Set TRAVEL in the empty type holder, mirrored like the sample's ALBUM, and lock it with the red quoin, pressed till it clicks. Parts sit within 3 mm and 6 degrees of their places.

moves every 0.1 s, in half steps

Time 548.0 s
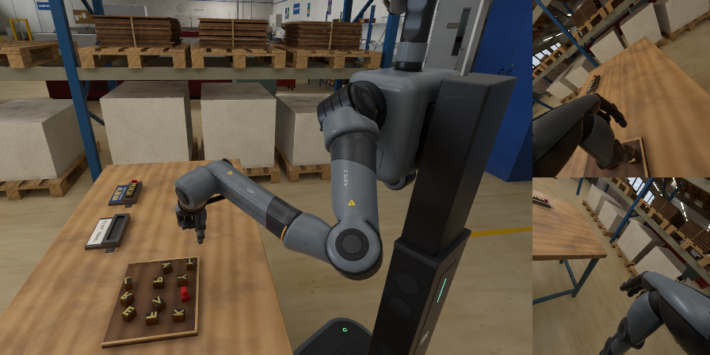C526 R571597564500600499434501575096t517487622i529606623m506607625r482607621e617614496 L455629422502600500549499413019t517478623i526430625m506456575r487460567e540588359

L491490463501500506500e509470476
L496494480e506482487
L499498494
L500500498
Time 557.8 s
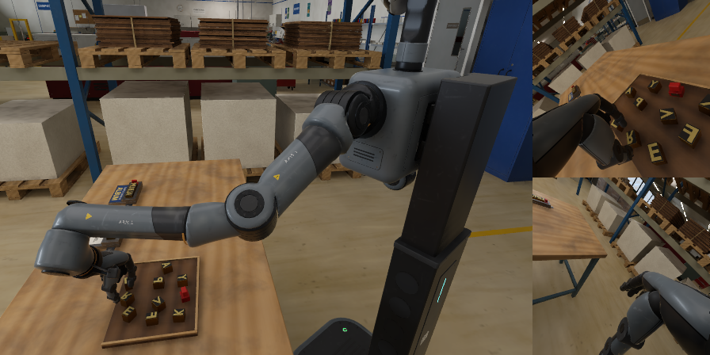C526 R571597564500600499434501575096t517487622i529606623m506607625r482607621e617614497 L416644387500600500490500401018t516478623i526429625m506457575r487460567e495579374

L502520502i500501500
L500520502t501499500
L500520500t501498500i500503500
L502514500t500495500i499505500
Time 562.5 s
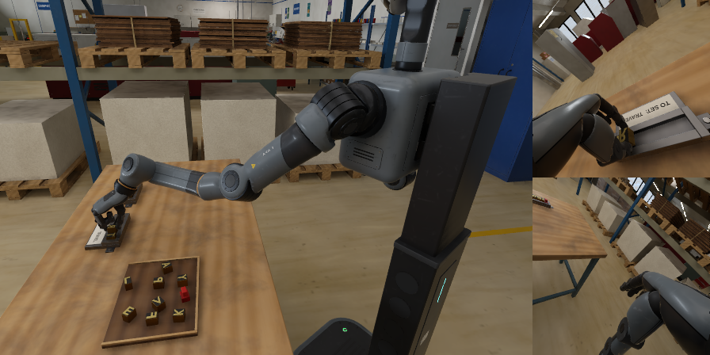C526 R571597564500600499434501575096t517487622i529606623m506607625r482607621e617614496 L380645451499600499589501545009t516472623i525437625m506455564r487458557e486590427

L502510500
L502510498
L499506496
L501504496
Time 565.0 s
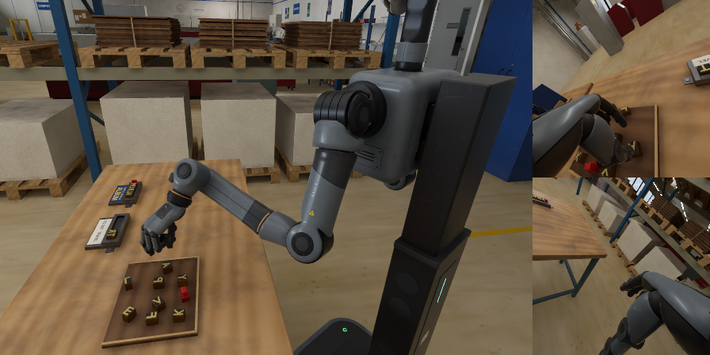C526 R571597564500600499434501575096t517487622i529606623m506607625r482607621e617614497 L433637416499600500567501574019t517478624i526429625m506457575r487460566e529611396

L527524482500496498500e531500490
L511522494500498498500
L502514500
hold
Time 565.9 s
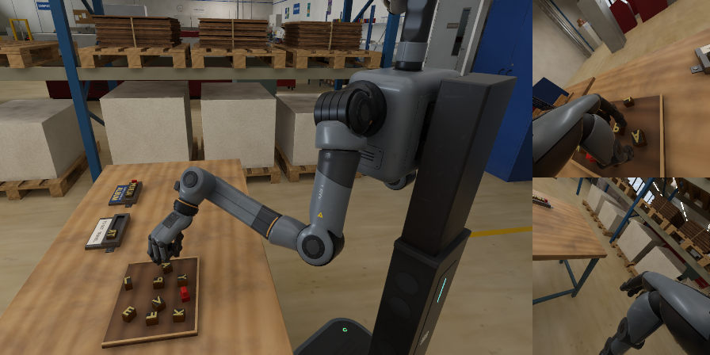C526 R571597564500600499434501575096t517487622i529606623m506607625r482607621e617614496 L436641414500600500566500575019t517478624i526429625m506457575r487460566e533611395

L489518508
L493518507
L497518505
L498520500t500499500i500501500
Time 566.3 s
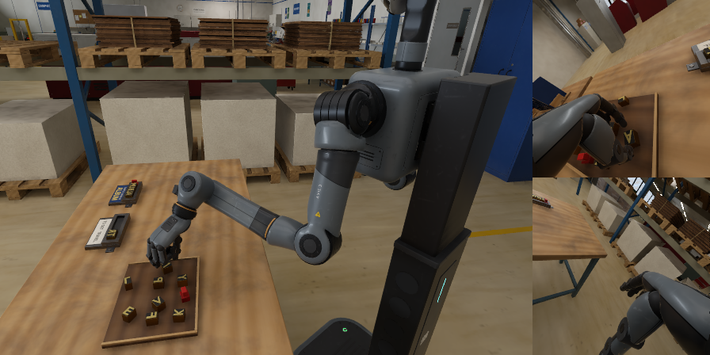C526 R571597564500600499434501575096t517487622i529606623m506607625r482607621e617614496 L434646415500600500566500575019t517478624i526429625m506457575r487460566e532611396

L500520500
L500518500t500497500i500504500
L500514500t500495500i500506500
L500508500i500506500
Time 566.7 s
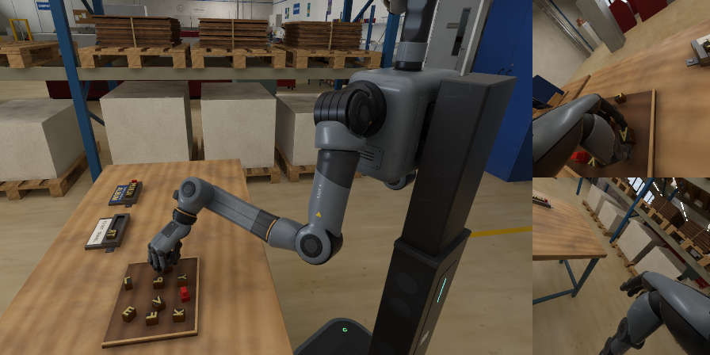C526 R571597564500600499434501575096t517487622i529606623m506607625r482607621e617614496 L434650415500600500566500575013t517474624i525434625m506457575r487460566e532611396

Lt500496500i500505500
Lt500501500i500503499
Lt500494499i499507498m500500499
Lt501488497i499513496m500500497r500500497
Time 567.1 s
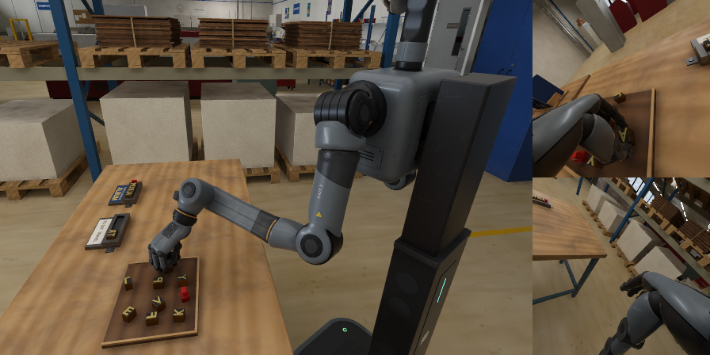C526 R571597564500600499434501575096t517487622i529606623m506607625r482607621e617614496 L434650415500600500566500575011t517474624i525436625m506457575r487460566e532611396

L500498500t502483496i499515495
L500486500m500500497r500500497
L498470500t503484496i499516495m500500497r500500497
L487452509500504500500m500500497r500500497
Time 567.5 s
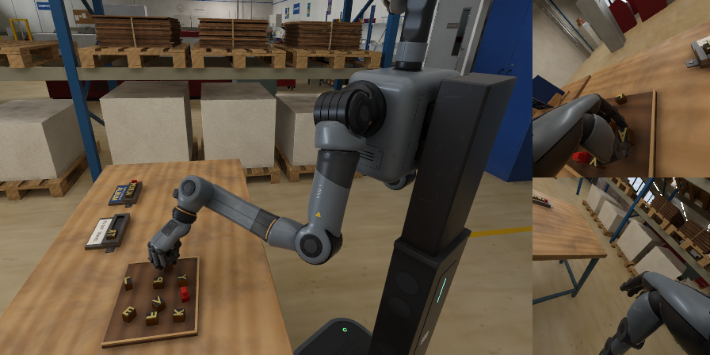C526 R571597564500600499434501575096t517487622i529606623m506607625r482607621e617614496 L434647415500600500566500575009t515472623i525437625m506457571r487460563e532611396

L470442522500508500500m500500497r500500497
L443448544500512500500t504486496i499514495m500500497r500500497e432492518
L420460561500516500500t503488497i499512496m500500497e414486529
L406474572500520500500t503489497i499511496m500500497r500499498e408480541
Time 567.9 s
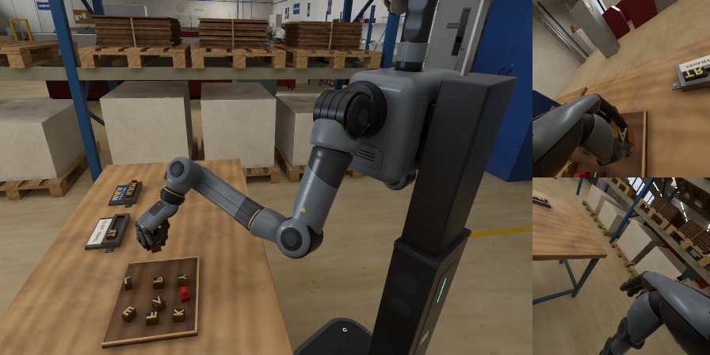C526 R571597564500600499434500575096t517487622i529606623m506607625r482607621e617614496 L423636423500600500572500569009t516473623i525437625m506457567r487460559e519610400

L405486574500522500500t503490498i499510497m500500497e414474548
L403492576500522502500m500499498r500499499e418468551
L403496576500522502500t503488497i499511496r500499499e423462552
L406500572500522502500m500499499r500499499
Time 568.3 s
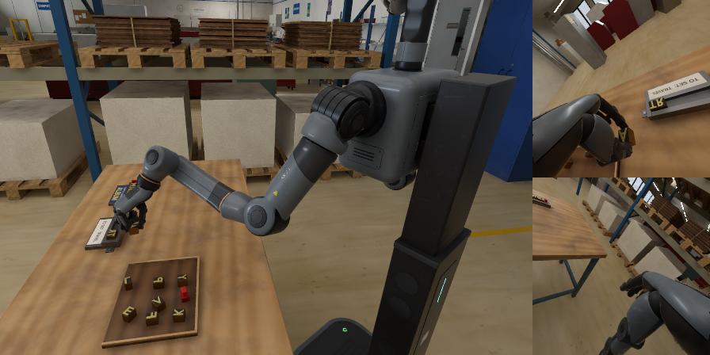C526 R571597564500600499434501575096t517487622i529606623m506607625r482607621e617614496 L401635439501600499582500557010t516473624i525437625m506456564r487459557e500603411

L415504566502520502500t502489497r500499499
L424508560502516502500t503487497i499512496r500499499
L437512551500512502500t503485496i499515495
L451516540500508502500t503484496i499516495
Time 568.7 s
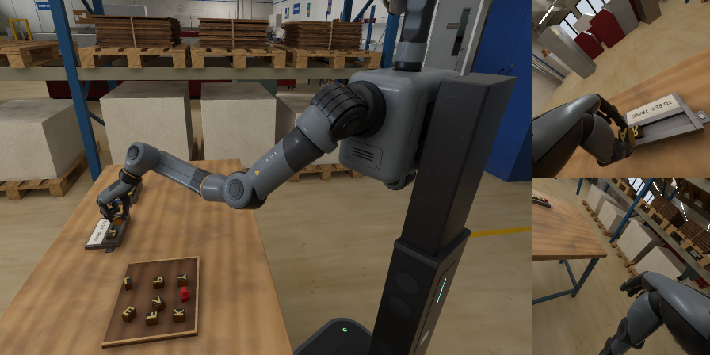C526 R571597564500600499434501575096t517487622i529606623m506607625r482607621e617614496 L385636452501600500588499547010t516473623i525437625m506455563r486457556e487593424

L465520529500506502500
L483522516500504502500
L495520505
Lt503487496i499513495
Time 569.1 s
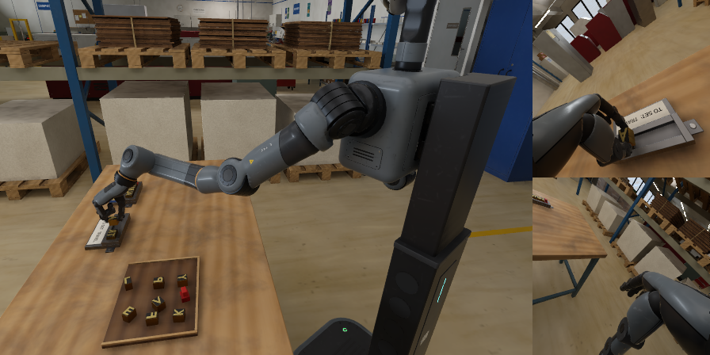C526 R571597564500600499434501575096t517487622i529606623m506607625r482607621e617614496 L379641456501600500590500544010t516473623i525437625m506455563r486457556e484588430

Lt503488497i499512496
L502500500t503489497i499511496
Lt503487497i499512496
Lt504486496i499513495
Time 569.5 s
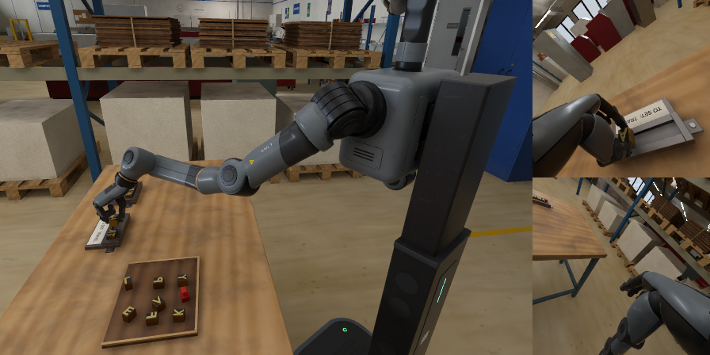C526 R571597564500600499434501575096t517487622i529606623m506607625r482607621e617614496 L380641456500600500590500544010t516473623i525437625m506455563r486457556e484588429

Lt504484496i499515495
hold
Lt503484496
Li499516494
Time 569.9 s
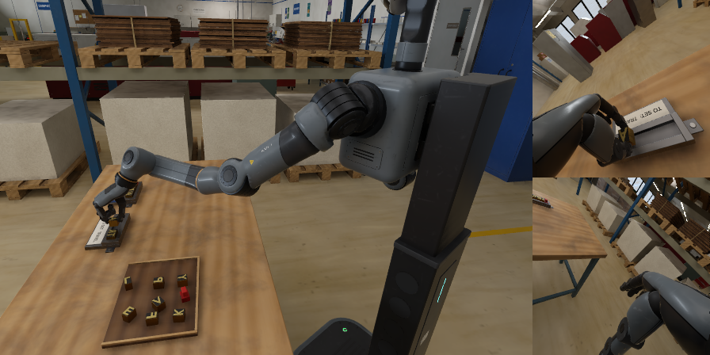C526 R571597564500600499434501575096t517487622i529606623m506607625r482607621e617614496 L380641456500600500590500544010t517472623i525437625m506455563r486457556e484588429

L498502498t503485496
L496506499i499515494
L496508499500498500500
L498510500
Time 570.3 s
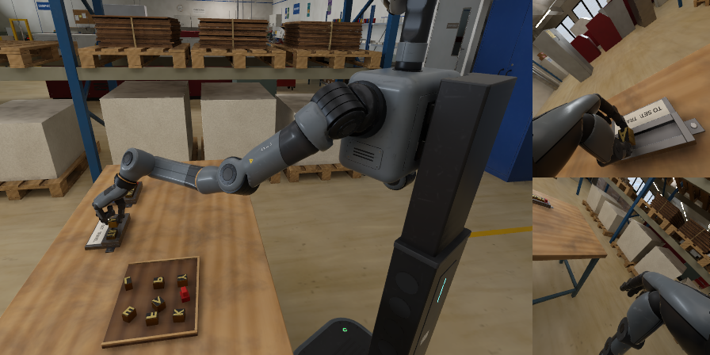C526 R571597564500600499434501575096t517487622i529606623m506607625r482607621e617614496 L379643455500600500590500545010t517472623i525437625m506455563r486457556e484587430

L500510502
L502510500
L500510500
L500510500
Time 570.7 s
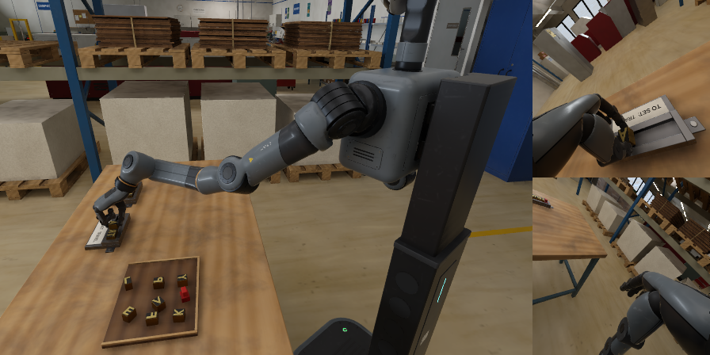C526 R571597564500600499434501575096t517487622i529606623m506607625r482607621e617614496 L379645455500600500589500545010t517472623i525437625m506455563r486457556e484587431

L500510500
L502510500
L502506498
L501504494
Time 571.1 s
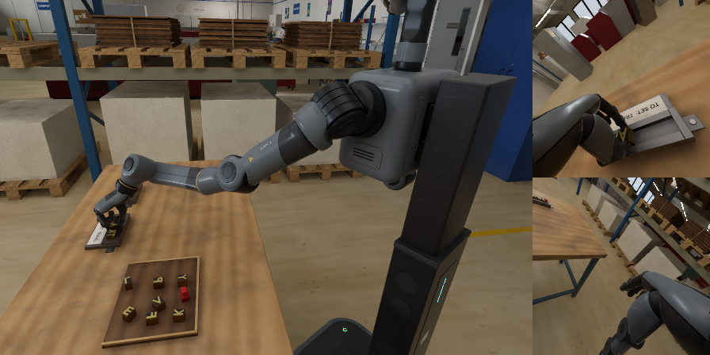C526 R571597564500600499434501575096t517487622i529606623m506607625r482607621e617614496 L379647455500600500589500545010t517472623i525437625m506455563r486457556e484587432

hold
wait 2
L500500500t503486496i499514495
L500502500t501494499i499506499
L500500500t500501500i500499500
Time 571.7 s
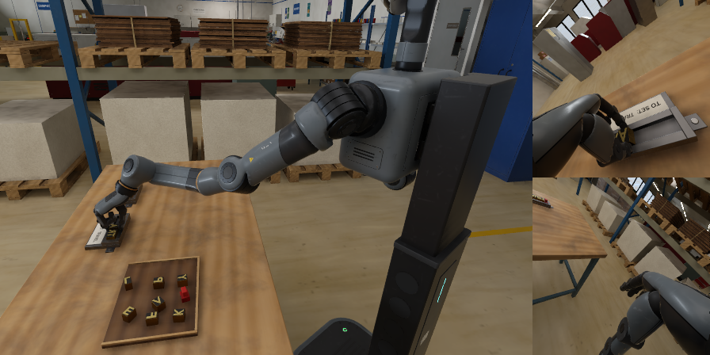C526 R571597564500600499434501575096t517487622i529606623m506607625r482607621e617614496 L379648455500600500589500545011t516473623i525437625m506455563r486457556e484587431

L500496500
L500486500500502500500t500501500i500498500
L502472498500508500500t500502500i500498500
L513460485502526500500t500504500i500496500
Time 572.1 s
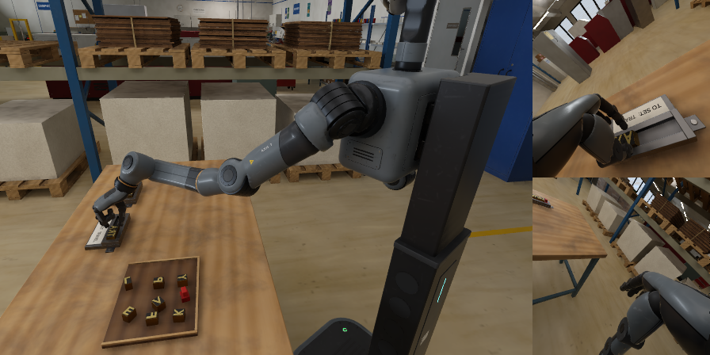C526 R571597564500600499434501575096t517487622i529606623m506607625r482607621e617614496 L379644455500600500592500540014t516475623i525434625m506455563r486457556e484588430

L524456469502548500500i500495500m500501505r500502505
L536464454500566502500m500500506r500501505e537538387
L544474444500578502500m500499507r500500506
L548484444502584500500t501500500i500499500m500500506r500501506
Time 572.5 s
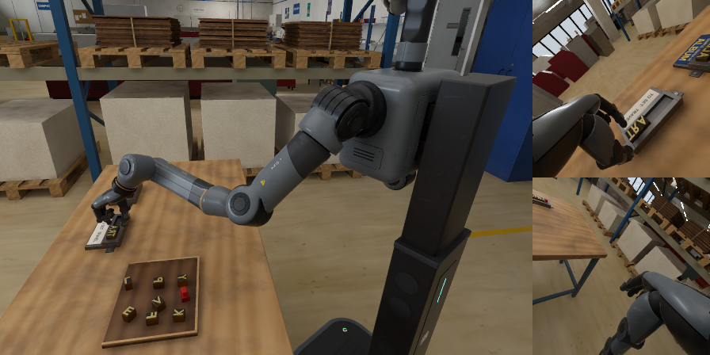C526 R571597564500600499434501575096t517487622i529606623m506607625r482607621e617614497 L388637445499600500600500491019t516478623i526430625m506455570r487458562e492596407

L547488448502584500500m500501505r500501505
L543492451500584500500
L542494453500586500500m500500502
L540496455502586500500r500500501
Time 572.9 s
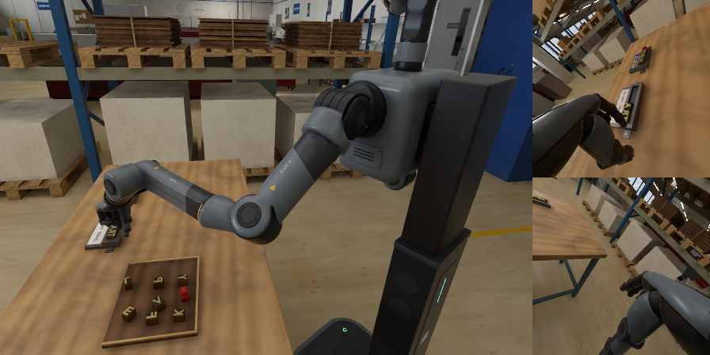C526 R571597564500600499434501575096t517487622i529606623m506607625r482607621e617614496 L397635434499600499575500433019t517478623i526430625m506456574r487459566e497592387

L538496456502584500500
L538498454502584500500
L538498454502584498500
L538500456502586498500
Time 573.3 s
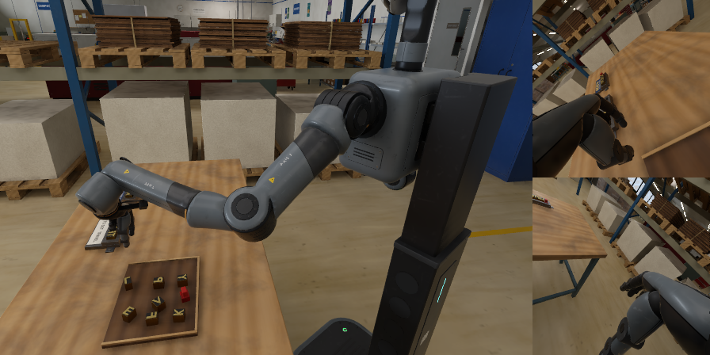C526 R571597564500600499434501575096t517487622i529606623m506607625r482607621e617614496 L405635425499600499521499402019t517478623i526430625m506456575r487460567e494584380

L537498458502584500500
L538500458502584500500
L538500458500584498500
L538500456500586498500
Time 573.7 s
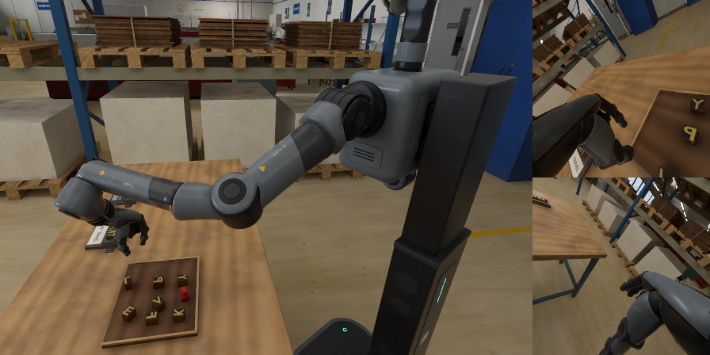C526 R571597564500600499434501575096t517487622i529606623m506607625r482607621e617614496 L414635416499600500459500409019t517478623i526430625m506456575r487460567e487578382

L538500456500584500500
L540500455500584500500e480470504
L540500453500584500500e485454487
L541500451498584500500e485442474
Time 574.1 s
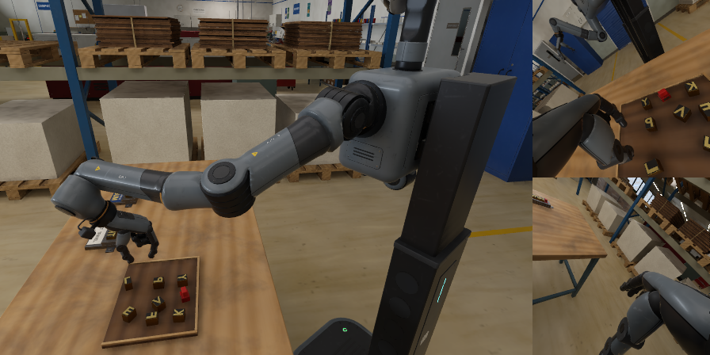C526 R571597564500600499434501575096t517487622i529606623m506607625r482607621e617614496 L422635406499600501413499450019t517478623i526430625m506456575r487460567e483571382

L543502449498582498500e492434469
L544504446500580498500e500442467
L545506448500576500500e511456463
L544508453500568500500e519464462
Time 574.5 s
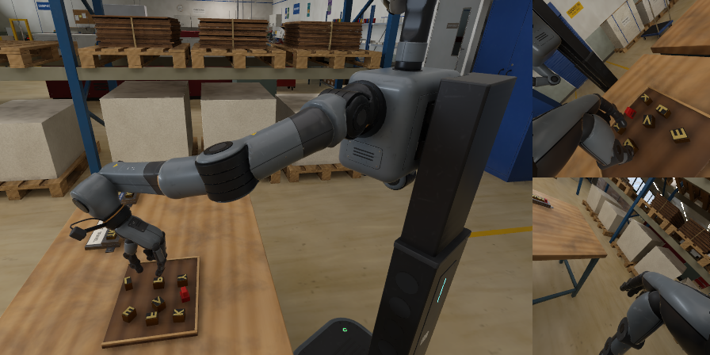C526 R571597564500600499434501575096t517487622i529606623m506607625r482607621e617614496 L432636395500600500400500508019t517478623i526430625m506456575r487460567e484559374

L538510456500558500500
L531512463500548500500
L525516473500536500500
L513518485500522500500
